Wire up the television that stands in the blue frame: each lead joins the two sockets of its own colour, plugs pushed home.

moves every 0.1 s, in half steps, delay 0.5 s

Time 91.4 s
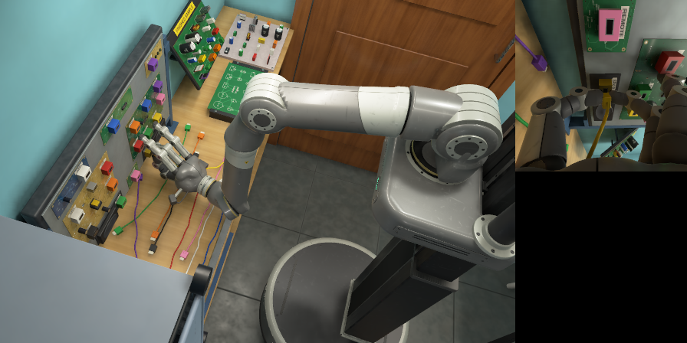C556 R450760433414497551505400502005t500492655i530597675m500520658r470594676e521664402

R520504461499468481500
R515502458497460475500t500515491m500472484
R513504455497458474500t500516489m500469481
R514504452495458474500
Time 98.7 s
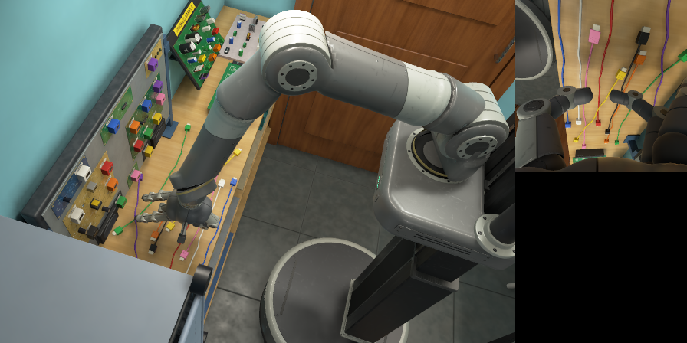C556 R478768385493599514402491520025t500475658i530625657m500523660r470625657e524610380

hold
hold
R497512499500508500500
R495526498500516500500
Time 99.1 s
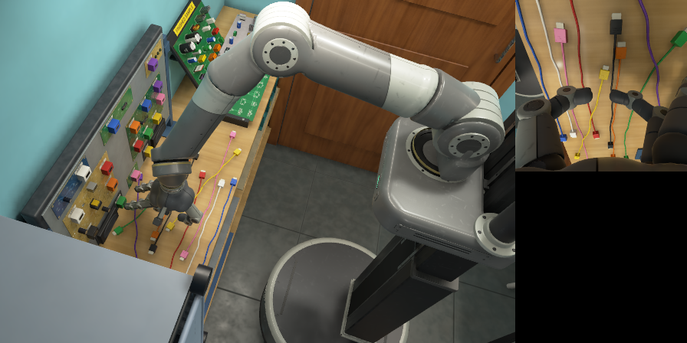C556 R469773390497600502406497535025t500475658i530625657m500523660r470625657e522620398

R494536496500518500500
R494538496500518500500
R497534499500512500500
R500528500501506502500
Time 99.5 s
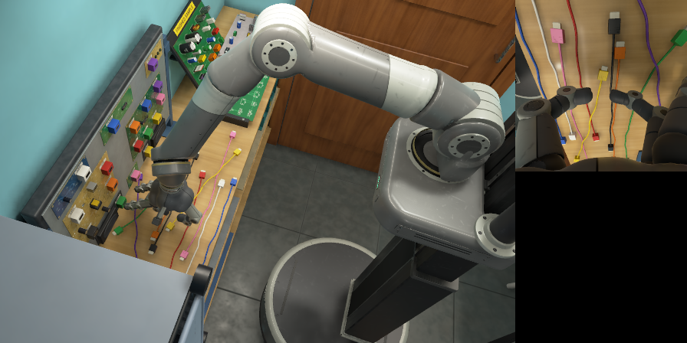C556 R469774390497600501406497535025t500475658i530625657m500523660r470625657e522621398

R500522500
R499516498
R500510500
hold
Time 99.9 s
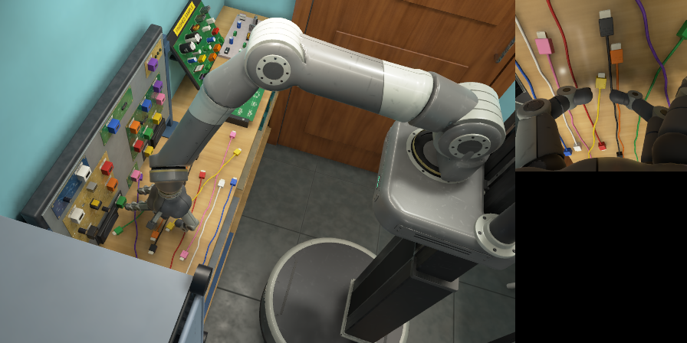C556 R467781390497600502412497547025t500475658i530625657m500523660r470625657e520628396

Rm500501502
hold
Rt500504500m500498502
Rm500497502
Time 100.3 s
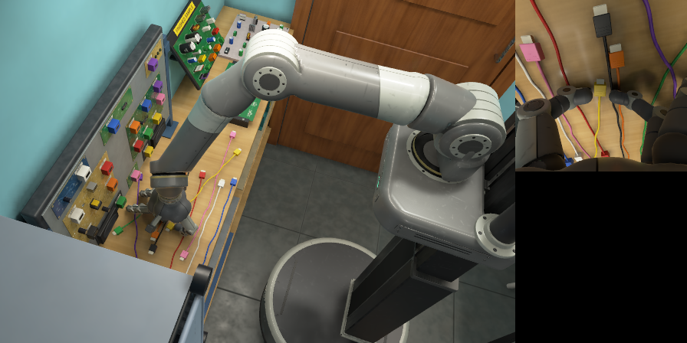C556 R467786390497600502413496550024t500475658i530625657m500522659r470625657e519632395

Rt500505501
Rm500502501
Rt500503500
Rt500503500
Rt500503500
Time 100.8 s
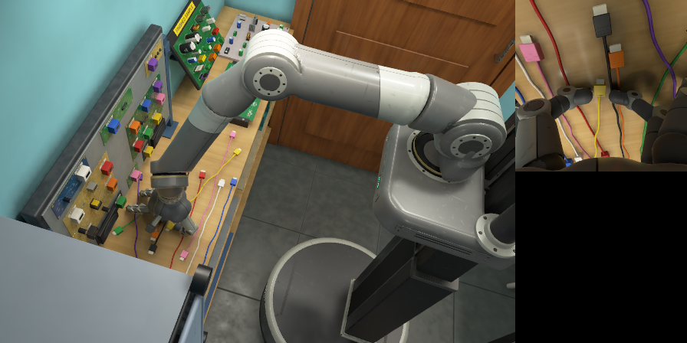C556 R467786390496600502413496550022t500476657i530625657m500522659r470625657e519632395

Rm500502502
Rt500503501
hold
Rt500503501
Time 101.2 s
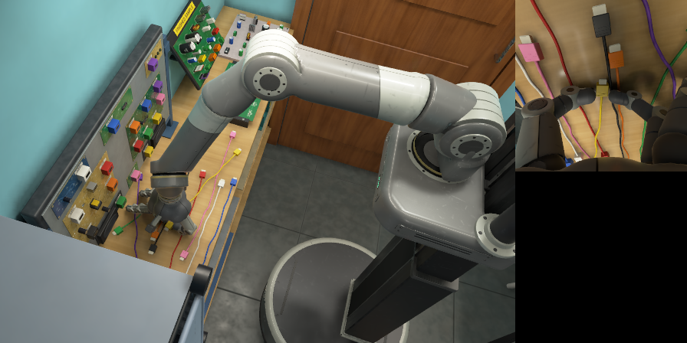C556 R467786390496600502413496550018t500480658i530625657m500522658r470625657e519632395

Rt500499500m500500501r500499501
Rt500500499i500498502m500497500r500496504
Rt500502498i500493506m500494499r500493506
Ri500491508m500494499r500493506
R504500499i500491507r500492506
R506494498i500492506m500495499r500492506
R508482497t500503499i500492505m500495499r500492506
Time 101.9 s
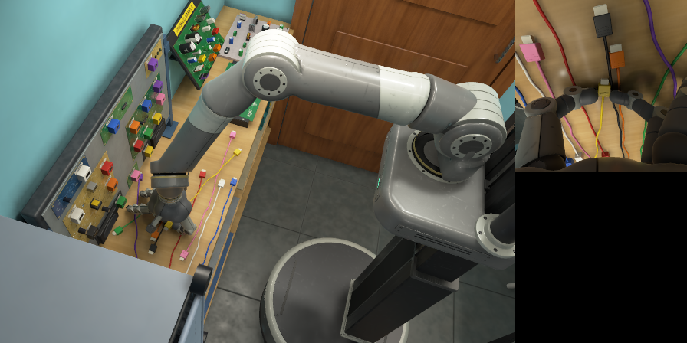C556 R467786390496600502413496550016t500483658i530625657m500523658r470625657e519632395

R511472496i500496503m500495498r500492505
R514470497t500504498m500494498r500492505
R514474497r500492505
R508486497i500501499r500492505
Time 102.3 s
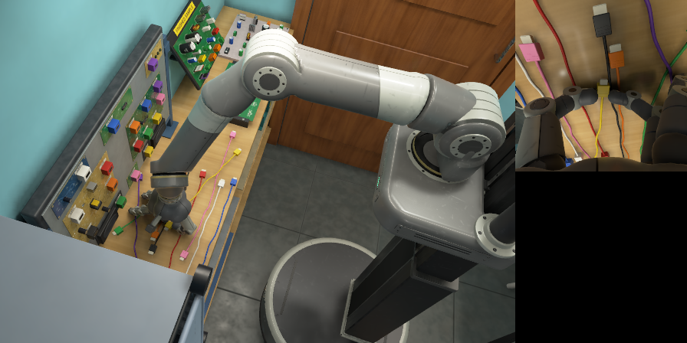C556 R467786390496600502413496550014t500483657i530617664m500521658r470618663e519632395

R502496499r500493504
hold
Ri500498501r500498501
R500498500i500496502r500499500
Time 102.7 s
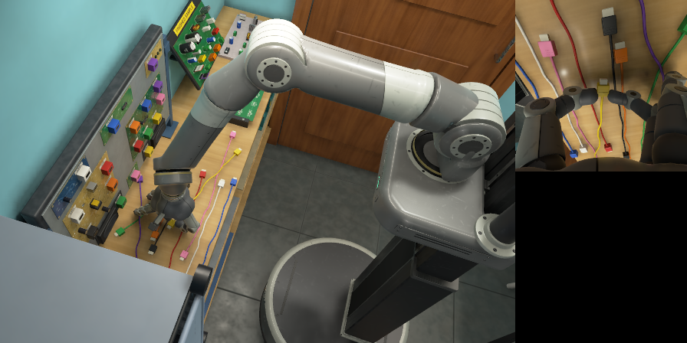C556 R470780389496600502413496550013t500483657i530607671m500520659r470607670e520626394

R503486501496504501500
R504472505493508505500i500496502r500499500
R507462512488516513500i500496502r500497501
R513458519483526519500i500496502
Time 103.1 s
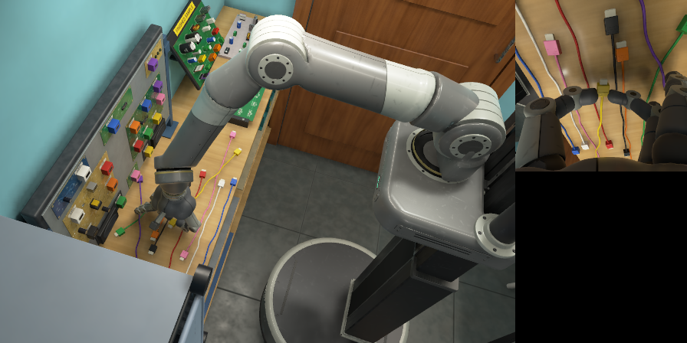C556 R470779389497600502413496550013t500483657i530607670m500520659r470599675e520624394

R518458525486534524500i500496502r500497501
R522464530489538528500
R523468534491540529500i500497501
R521470541496542529500
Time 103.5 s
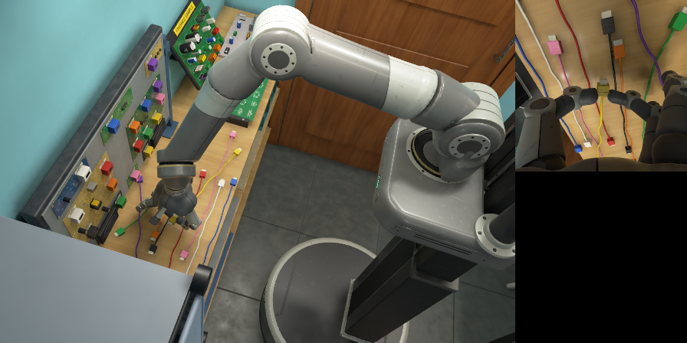C556 R471775389494600498416495554013t500483657i530603673m500520659r470598675e522620397

R521472546500542530500i500497501
R519472546503542531500
R517470551503542533500e499492475
R515468554503540533500
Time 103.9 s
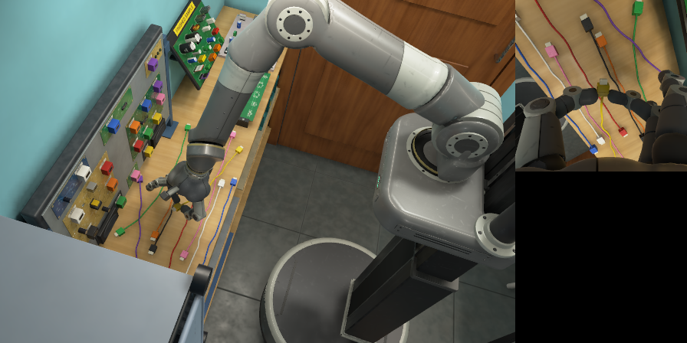C556 R474766395473596493435487575013t500483657i530599675m500520659r470595676e527608404

R512466557504538535500
R509466560505538537500
R504468563504534539500
R499466562502530542500
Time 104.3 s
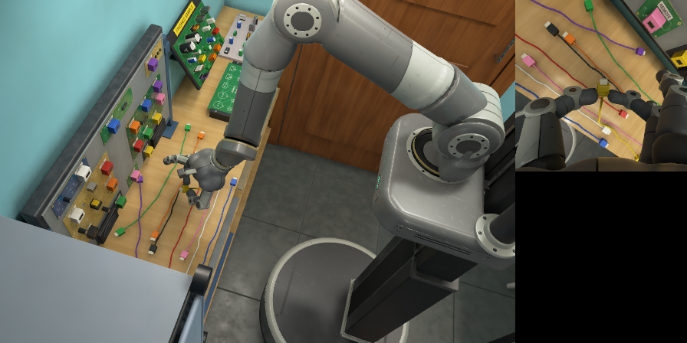C556 R478759406451587506467476591013t500483657i530596676m500520659r470594676e529602400

R491464563501526544500e496542546
R487464562500524547500e496550553
R478464561497520550500e500558564
R471464560498518554500
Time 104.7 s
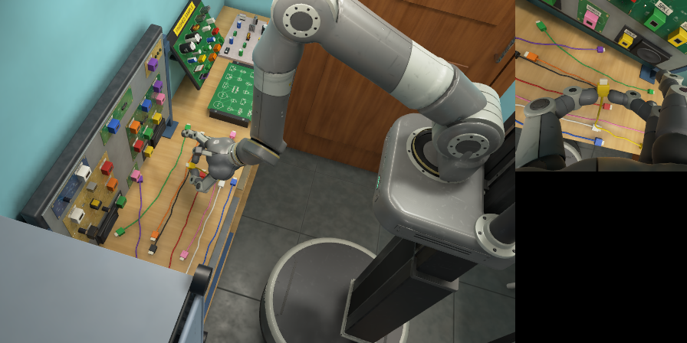C556 R481751419434571525503469595013t500483657i530595676m500520659r470594676e529602401

R460464559499520556500
R450466555501520555500
R440472545505520549500
R437480538506520540500
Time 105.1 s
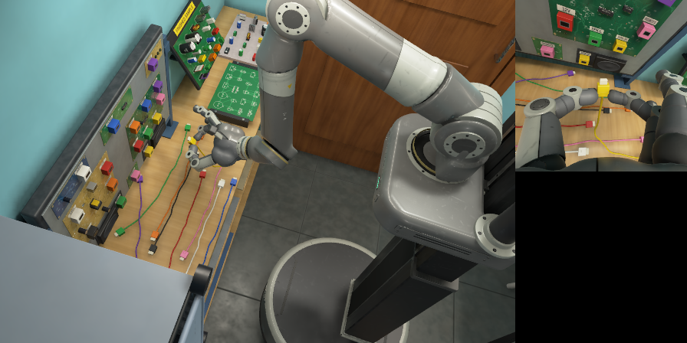C556 R479742434421546540532476592013t500483657i530595676m500520659r470594676e529610411

R445488529504516528500
R457494518504510516500
R477498508
R492498501501500502500
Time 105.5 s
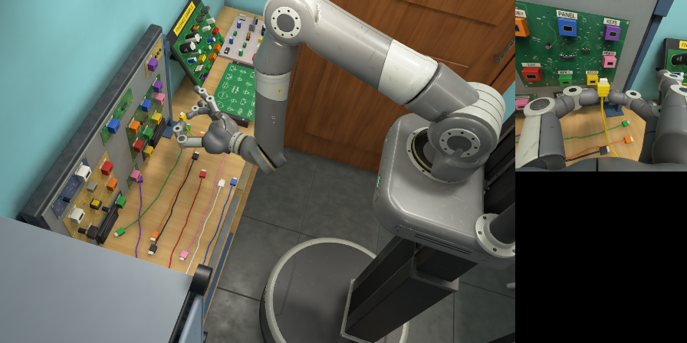C556 R471734446415517551550491586013t500483657i530595676m500520659r470594676e530624425

hold
hold
R491500505497500497500
R483500513496500495500t500503499i500499500m500495498
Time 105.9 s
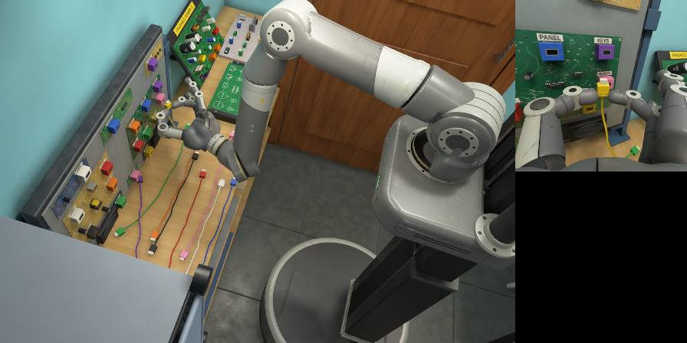C556 R459730453421497561561500579013t500483657i530595676m500520659r470594676e530636428

R481498513m500496498
R485500512t500502499m500496499r500501500
R486500509i500502499m500497499r500502499
R485500512i500504499m500497500r500504498e497494492
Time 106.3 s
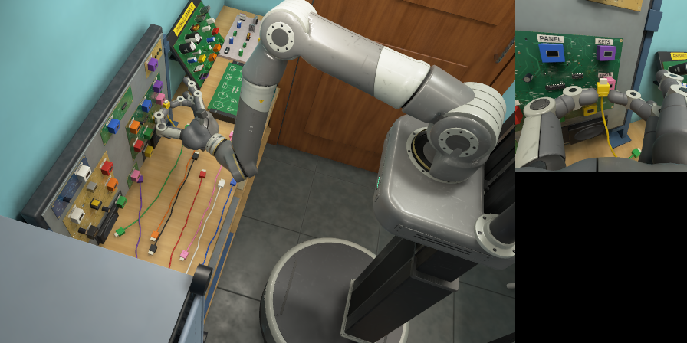C556 R459730453421496561561500579013t500483657i530595676m500520659r470594676e530637428

Rt500501500i500505498r500504498e497494492
R494498507i500505498m500497499r500505498
R506498498i500504498r500504498
R517500489i500504498r500504498
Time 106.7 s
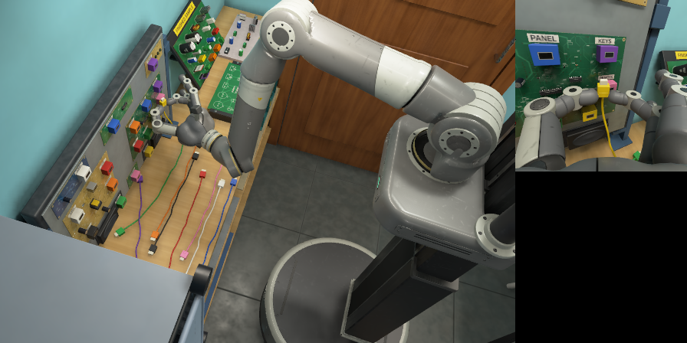C556 R455730455421499561561500579013t500484656i530594676m500520658r470595676e529635427

R517500487i500503498
Rr500503499
Ri500502499r500502499
R500502500
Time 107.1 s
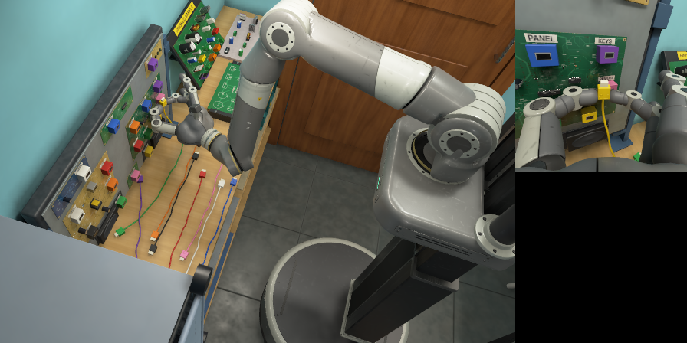C556 R455730456420499560560500580014t500484656i530599674m500521659r470599674e529634426

hold
hold
R503506501491496488500t500504498i500499500m500495498r500499500
R506512504480492475500i500496502m500494498r500496502
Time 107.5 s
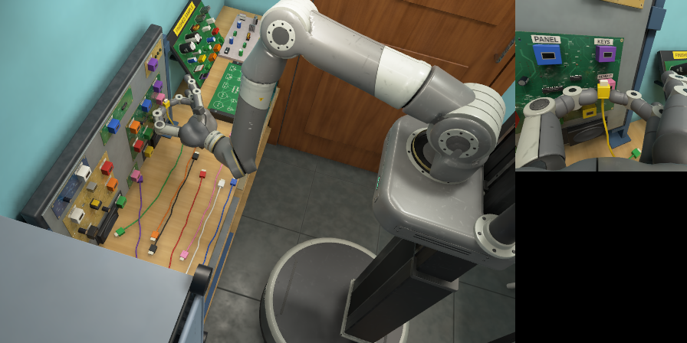C556 R457730454421499561561500579014t500483657i530603672m500521659r470603672e529634427

R506510504478490470500i500494503r500494503
R506512504477490466500i500494503r500494503
R504514505477490466500i500494503r500495503
R504514505479490465500r500496502
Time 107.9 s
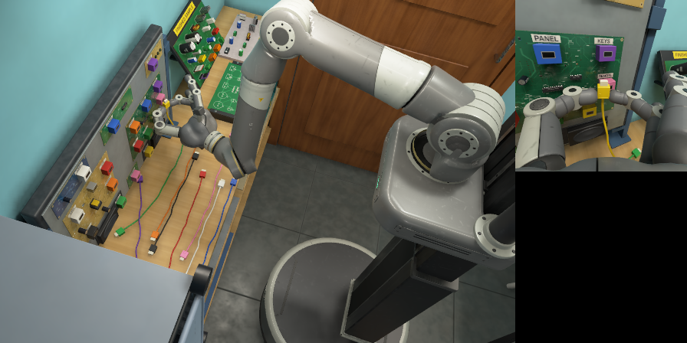C556 R457730454421501561561500579014t500483657i530604672m500521659r470604672e529634427

R507514506478490463500
R507512506478490463500
R508512505481490464500
R505512502484490468500
